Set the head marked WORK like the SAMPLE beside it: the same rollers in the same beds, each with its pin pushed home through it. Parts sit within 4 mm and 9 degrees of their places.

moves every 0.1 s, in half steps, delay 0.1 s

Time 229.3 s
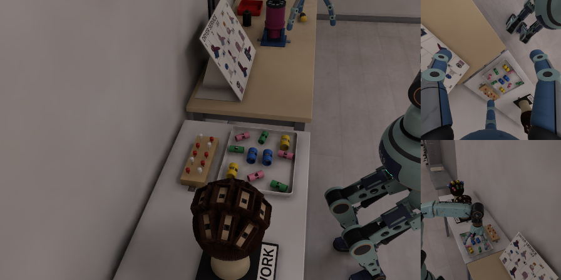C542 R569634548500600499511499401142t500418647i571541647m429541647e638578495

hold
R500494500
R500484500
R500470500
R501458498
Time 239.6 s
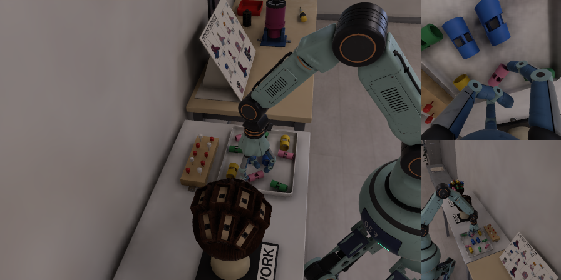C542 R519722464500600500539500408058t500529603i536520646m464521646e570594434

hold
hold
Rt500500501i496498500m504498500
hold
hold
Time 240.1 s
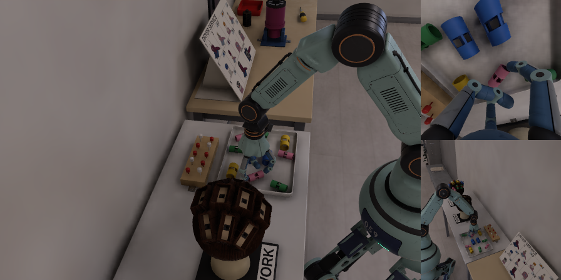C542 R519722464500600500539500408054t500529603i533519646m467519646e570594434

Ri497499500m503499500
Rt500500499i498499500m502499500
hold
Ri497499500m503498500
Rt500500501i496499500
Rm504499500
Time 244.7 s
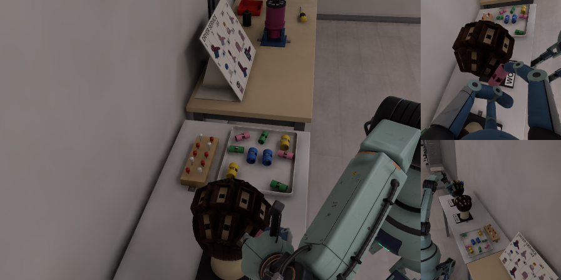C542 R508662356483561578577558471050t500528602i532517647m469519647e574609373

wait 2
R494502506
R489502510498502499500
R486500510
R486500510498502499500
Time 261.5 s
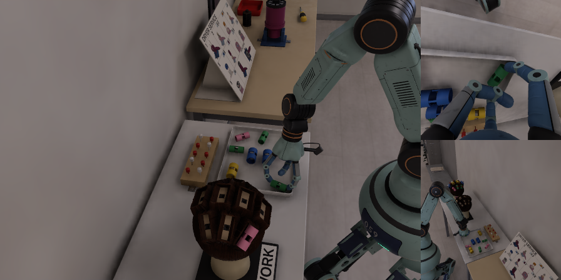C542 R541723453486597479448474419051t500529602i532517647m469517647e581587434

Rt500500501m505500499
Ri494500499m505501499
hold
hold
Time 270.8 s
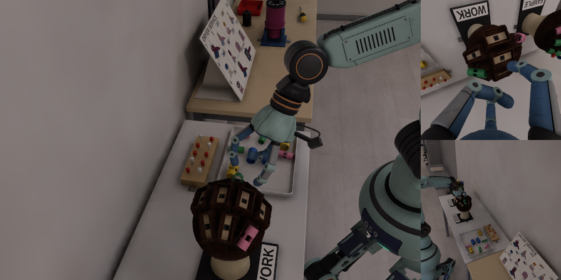C542 R511650392459589477432454442058t500529602i536520646m464521647e622576418

R501500479529478511500
R501500479527480510500
R501500479528478508500t500500499
R500500481528478508500
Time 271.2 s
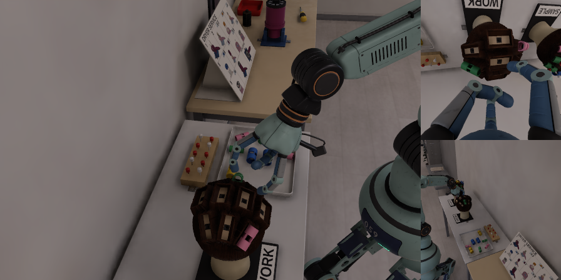C542 R512650387455589491450466421058t500529603i536520646m464521647e621575420

R498502480529478506500
R499502478529478506500
R501502479530478504500
R500502481530478504500
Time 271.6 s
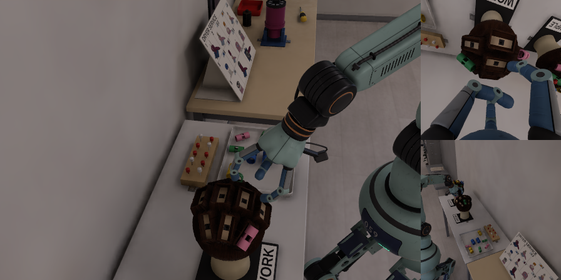C542 R511650384451587501464481409058t500529602i536520646m464521647e618576421

R500502481530480504500
R499502478531480503500
R499502478531480500500
R498502480531480500500
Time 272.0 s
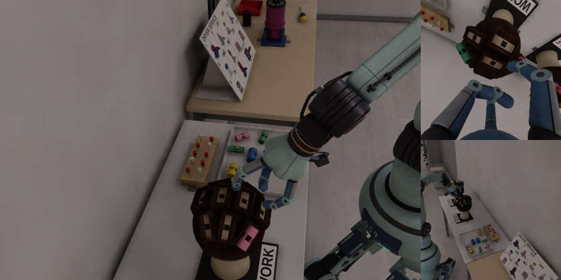C542 R511651379448584515481506402058t500529602i536520646m464521647e613576419

R500504481532480498500
R500504481530480497500
R498504480531480496500
R499504478533482497500
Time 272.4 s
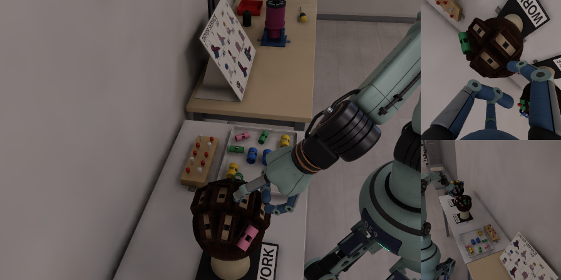C542 R511651376447581525495526404058t500529602i536520646m464521647e607577415

R499504478533482497500
R499506478532482494500
R498506480531482491500
R498506480533482492500
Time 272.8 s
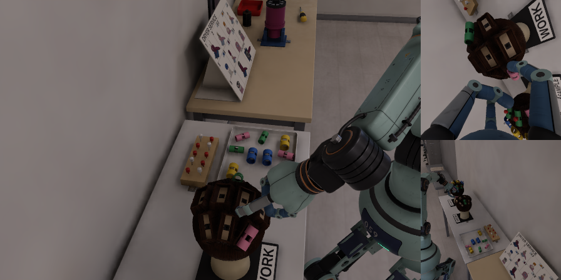C542 R511652371446575537510549413058t500529602i536520646m464521647e601579409

R499506478533482492500
R499506478531484491500
R499506478532486489500
R498506480532486489500
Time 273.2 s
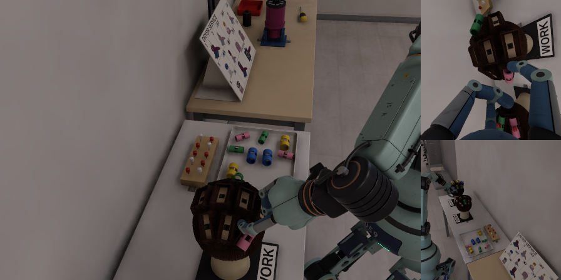C542 R511653366445568549526570433058t500529602i536520646m464521647e596583401

R499506478531486488500
R499506478532486487500
R498508477532486487500
R496510479530488486500
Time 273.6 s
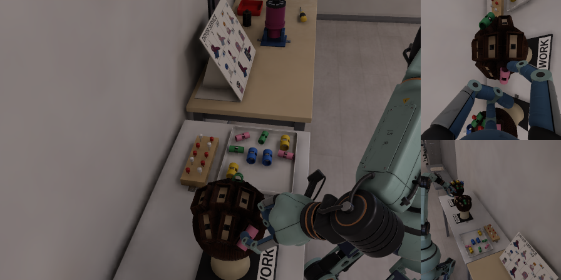C542 R510654362446561557538579452058t500529602i536520646m464521647e592587393

R498506487520492491500
hold
hold
hold
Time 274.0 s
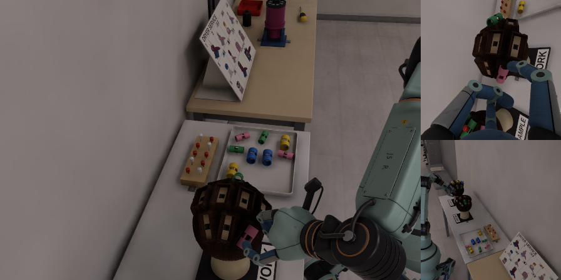C542 R510655360446557562545582463058t500529602i536520646m464521647e590589390

R497504489513496494500
R496508479526492485500
R497512475531490484500
R498514477531490484500
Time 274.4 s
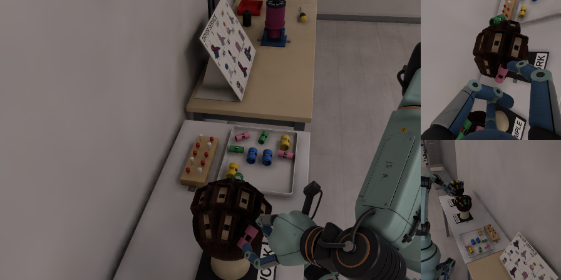C542 R510656357447552567553582478058t500529602i536520646m464521647e587593384

R497514482527492484500
R496512483523494486500
R496512491518496490500
R496512500514496492500
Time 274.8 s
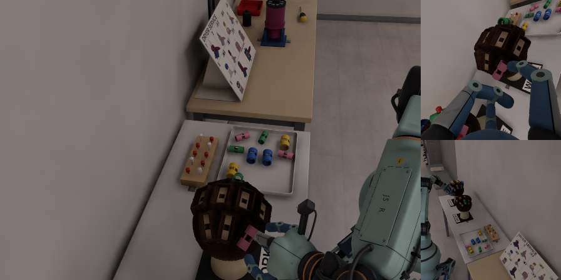C542 R509659354449545574562578496058t500529602i536520646m464521647e584599377

R495510509
R495510511
hold
hold
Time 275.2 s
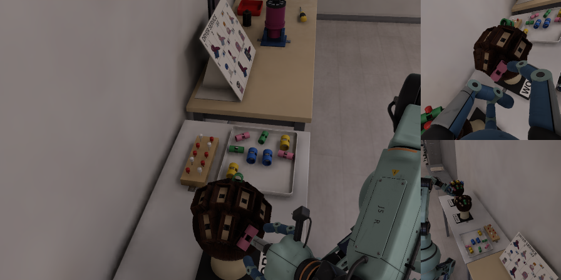C542 R508661355449543574564577499058t500529602i536520646m464521647e583599377

hold
hold
hold
R496506507
R493512512
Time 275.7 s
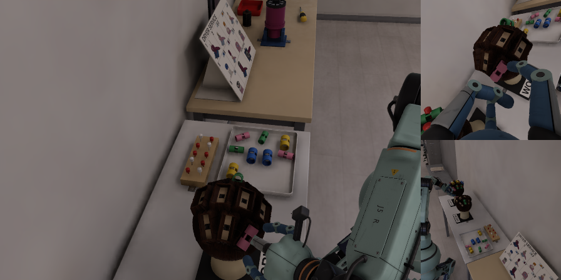C542 R508662356449543574564577499058t500529602i536520646m464521647e583599377

R492512516
R493510515
R494510513
R495508511
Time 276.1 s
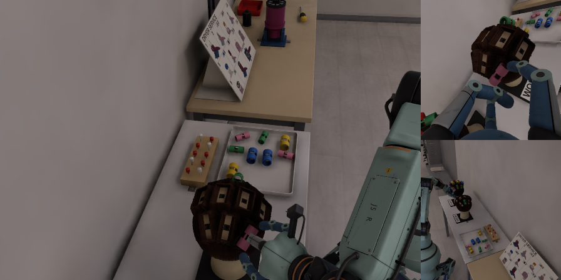C542 R506664359449543574564577499058t500529602i536520646m464521647e582599378

R496504507
R498504503
hold
hold
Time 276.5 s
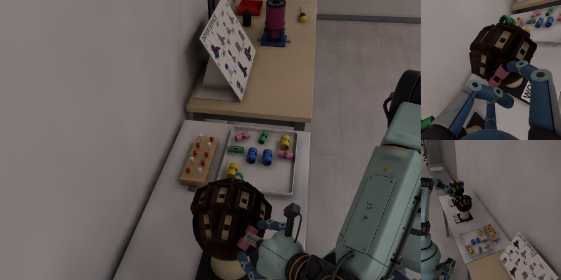C542 R506665360449543574564577499058t500529602i536520646m464521647e582599378

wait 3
R502498501
R503498499
R503498499
hold
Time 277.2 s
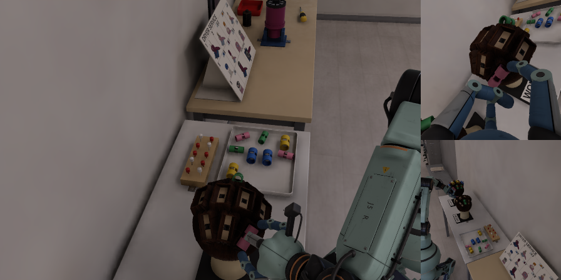C542 R506664360449543574564577499058t500529602i536520646m464521647e582599379

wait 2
Ri496498500m504498499
Rm504498500
Rm504498500
Ri497499500
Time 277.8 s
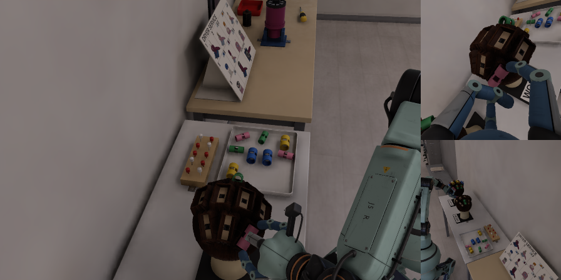C542 R506664360449543574564577499053t500529602i533519646m467519647e583599379

Ri498499500m503499500
Rm504498499
hold
Ri498499500m505498499
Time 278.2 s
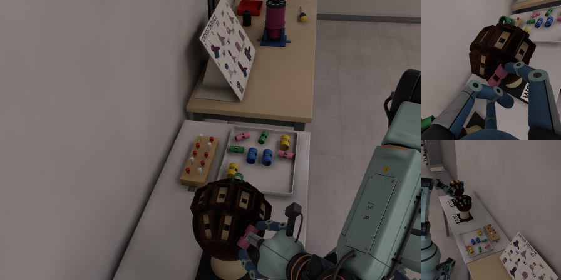C542 R506664360449543574564577499052t500529602i532518647m468518646e582599379

Ri497499500
Rm504499500
Rm504500500
Ri496500500
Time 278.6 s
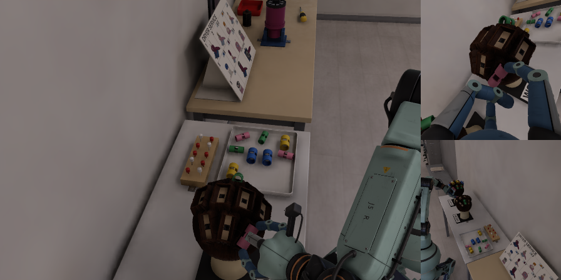C542 R506664360449543574564577499051t500529602i531518647m468518647e582599379

hold
hold
R501498498
hold
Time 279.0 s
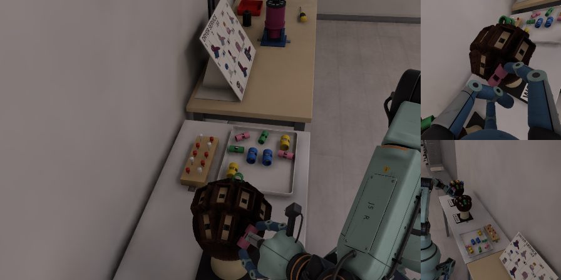C542 R506664360449543574564577499051t500529602i531518647m468518647e583599379

R501498498502500501500
R502500497506496506500
R504502498512490512500
R506502499515488514500
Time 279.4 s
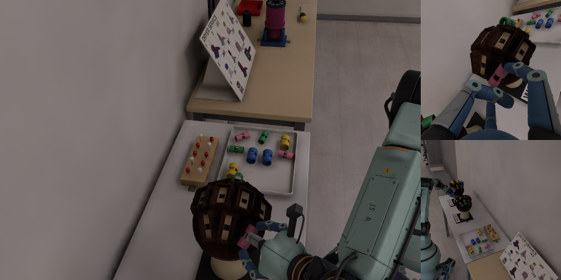C542 R507664359446539574561579502051t500529602i531518647m468518647e583599378

R506502499514488516500
R504502498508492510500
hold
hold
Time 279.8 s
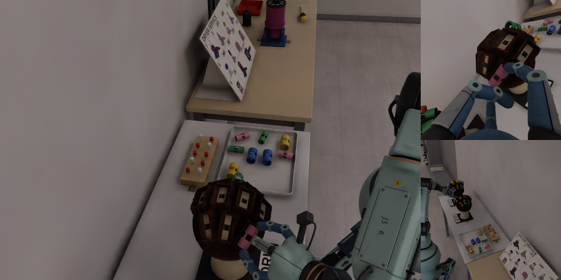C542 R507664359438529573554583513051t500529602i531518647m468518647e584599377

hold
hold
R500502500503498502500
R501502503506496506500
R501502503
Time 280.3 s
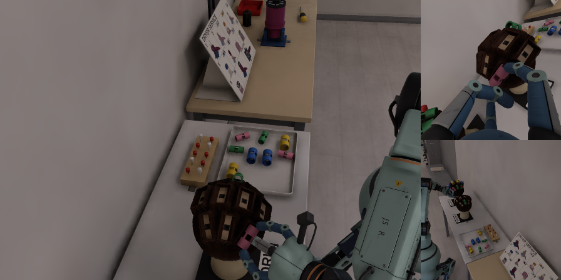C542 R507664359437527573553584515051t500529602i531518647m469518647e584599377

R500502504
hold
R498502503
hold
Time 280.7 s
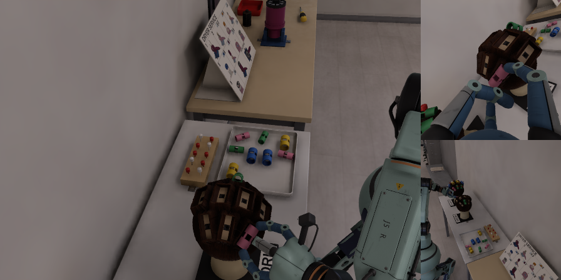C542 R507664359436525572551584516051t500529602i531518647m468518647e584599377

hold
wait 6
Ri504502500m496502500
hold
Ri504502500m496502500
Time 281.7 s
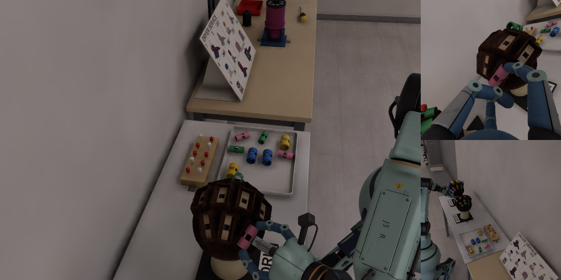C542 R507665360436525573551584516053t500529602i532519647m466518647e584599377

Ri504502500m498502500
R500500500i502501500m499501500
hold
hold
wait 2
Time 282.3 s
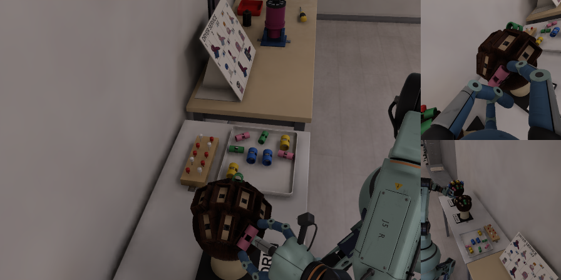C542 R507665360436525573551584516058t500529602i536521647m464520647e584599377

R500500500496504495500i500500499
R497498501490508489500
R497498501487510487500
R498498499488510488500
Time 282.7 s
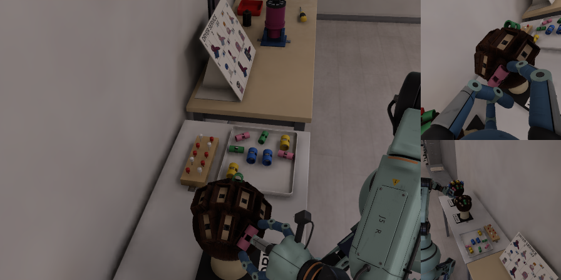C542 R507665360443535574558581507058t500529602i536520646m464520647e583599378

R498498499494506491500
hold
hold
Ri497498500m505498499
Rm505498500
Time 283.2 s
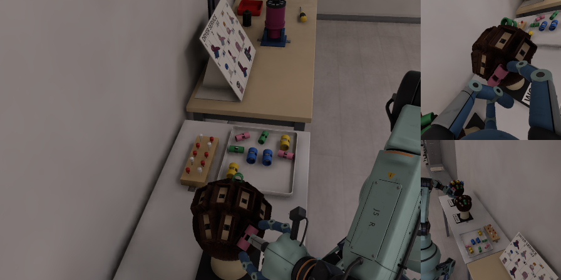C542 R507665360445538574561579504057t500529602i535520646m465520647e583599378

Ri497498501m504498500
Ri497499500
Ri498499500m503498500
Rm504498500
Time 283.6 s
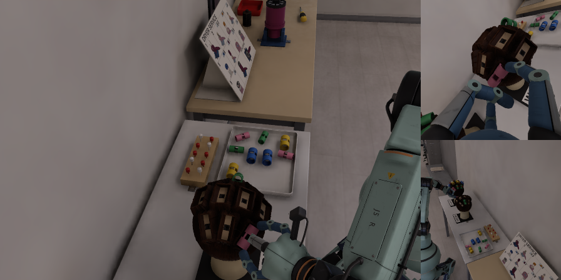C542 R507665360445538574560580504052t500529602i532518647m468518647e583599378

Rm505498499
Ri498499500
Ri497499500m504500499
Ri496499500m504500499
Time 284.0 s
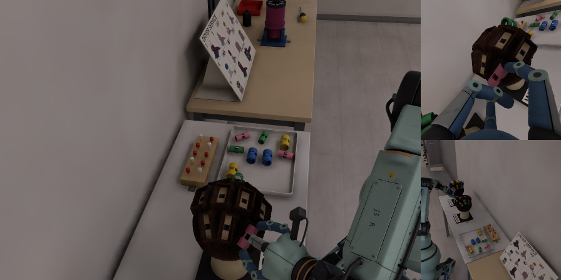C542 R507665360445538574560580504051t500529602i532518647m469517647e583599378

Ri496499499m504501499
Ri496500499
hold
hold
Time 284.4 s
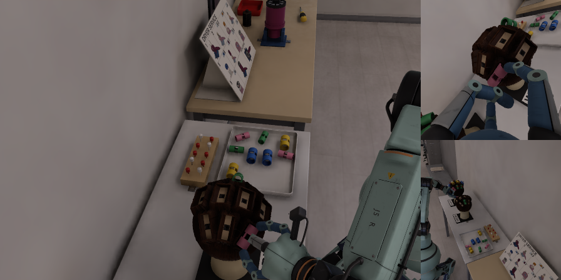C542 R507665360445538574560580504051t500529602i531518647m468518647e583599378

R500498500
hold
R501498498
R501498498502500501500
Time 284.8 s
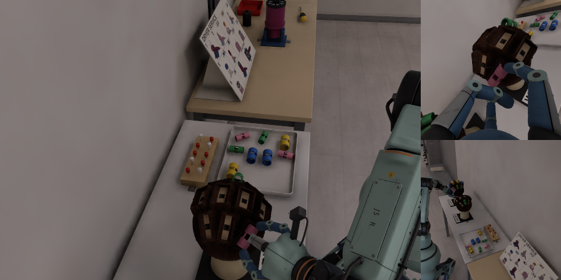C542 R507664360445538574560580504051t500529602i531518647m468519647e583599378

R504498498506496506500
R504500498510492511500
R504502498510490514500
R506504499513490513500
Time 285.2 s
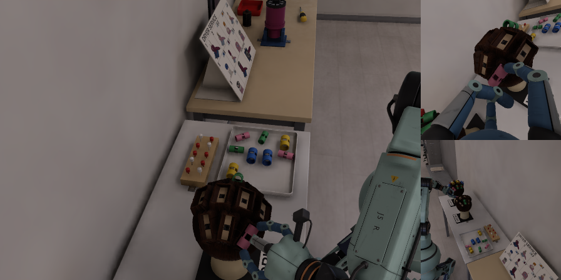C542 R507664359440531574556582511051t500529602i530518647m468519647e584599377

R506504499513490513500i501500500m500499500
R503504499512490515500i502499500m500498500
R503504499512490512500i502499500m500498500
R506504499512490512500m501498500
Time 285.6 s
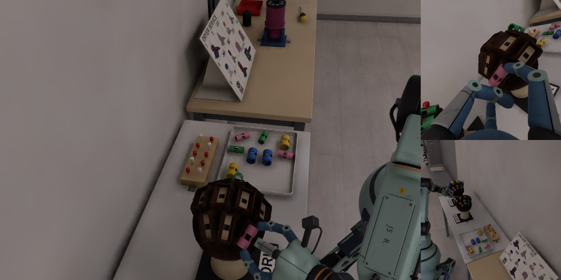C542 R508664359432518571546586523051t500529602i532517647m468517646e584600375

Ri500501500m502499500
Ri499501500m502501501
R499500502500500500500m501502500
Rm501503500
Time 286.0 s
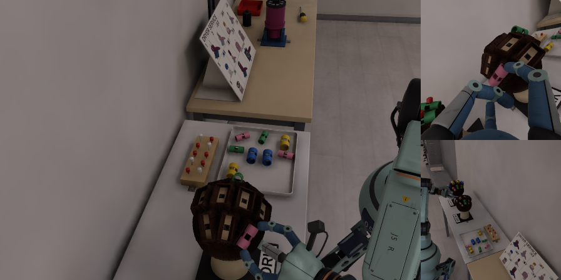C542 R508665358429512569541587528051t500529602i532518647m469517647e584600375

R500500500m501504500
Rm501504500
Rm501502499
Rm500500499
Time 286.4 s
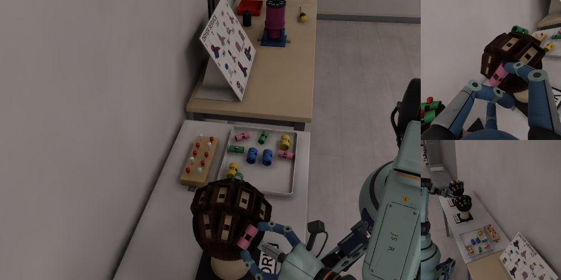C542 R508665358429512569541587527052t500529602i531518647m469520647e584600375

Rm500497499
Rm500495500
R497500501
Rm500499501
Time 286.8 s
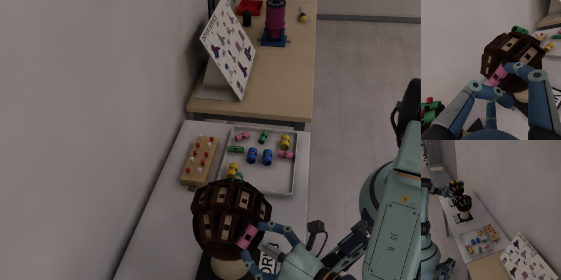C542 R508665358429512569541587528050t500529602i531518647m469516646e584600375

Rm500501500
Rm500503500
Rm501504500
Rm501504501
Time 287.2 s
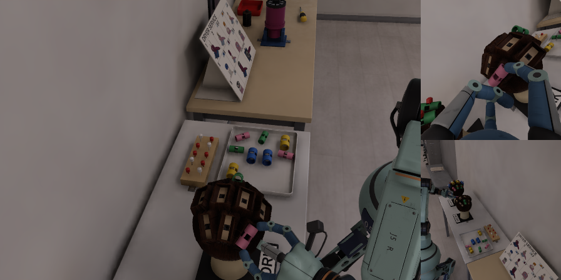C542 R508665358429512569541587528051t500529602i531518647m469518646e584600375

hold
R500500500502500501500m501501501
R502502501506494506500i499499500m501499500
R504504500513486513500m501496499
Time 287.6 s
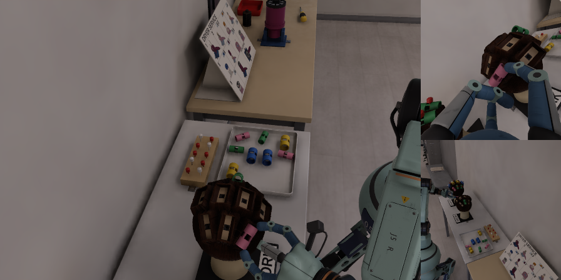C542 R508665358427509568539587530052t500529602i531518647m469520647e584601374

R507506500517482518500m500495499
R506508499517482518500i498500500m500496499
R504508500517482518500i499500500m500499500
R504508500517482518500m500502500
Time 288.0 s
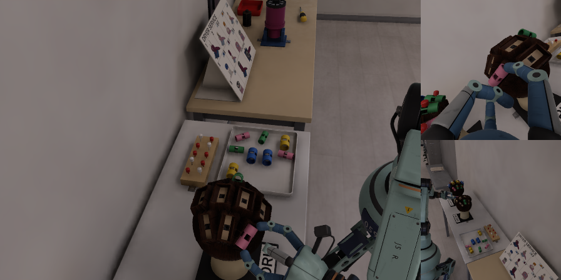C542 R509665358419493559525587544049t500529602i531517647m469515646e583603372

R503504502512488512500i500501500
R502502501i501501500m500502500
R500500500502500501500i501502500
Ri500501500m501502501
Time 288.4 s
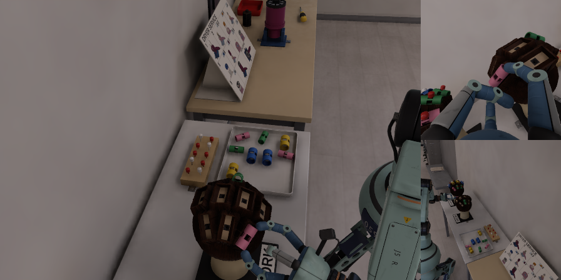C542 R510666358416484552515585551051t500529602i531518647m469517646e583604371

Rm500501500
Ri500499500
hold
Rm500499500
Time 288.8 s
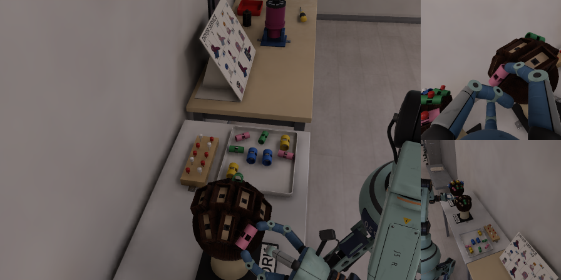C542 R510666358416484552515585551051t500529602i531518647m469518647e583604371

R498502503
R498504503
Rm501501500
Ri499500500
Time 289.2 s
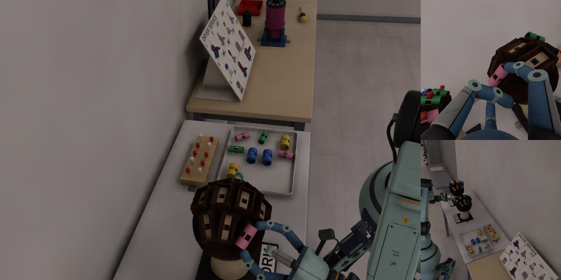C542 R509666358416484552515585551051t500529602i532518647m469517647e582604371

hold
Ri498500499m501502500
Ri497500500
hold
